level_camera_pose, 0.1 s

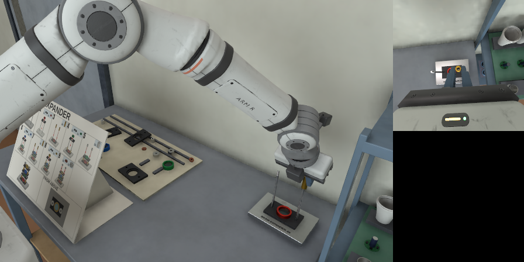R 264 460 558, 34 85 39, 75 0 -67, 13. Base. Camera 629, 0 51 86, 100 0 0
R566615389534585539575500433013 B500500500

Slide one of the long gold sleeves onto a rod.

R566616390534585539575500433000
